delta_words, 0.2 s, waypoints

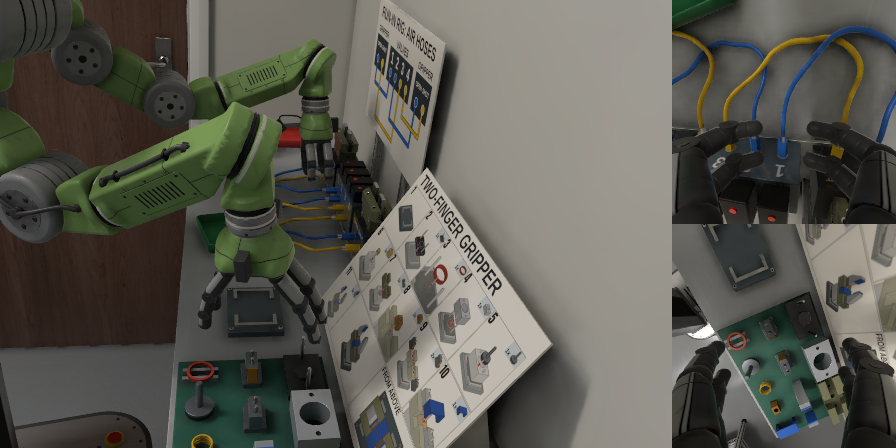R -44 506 635, 12 99 9, 97 -10 -20, 126, tips 18 -74 147, 18 74 147, -18 74 147, -18 -74 147. L 17 576 1229, 11 99 -13, -16 14 98, 43, tips 19 30 131, 18 -29 130, -18 -29 130, -18 29 130. Base. Camera 642, 5 49 87, 99 -10 0

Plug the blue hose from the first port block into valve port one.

R left 1 tipaway 0 L left 39 up 39 near 2 tipaway 8 ccw 1 tipright 12 open 3t500501500i500498500m500498500r500502500 B500500500
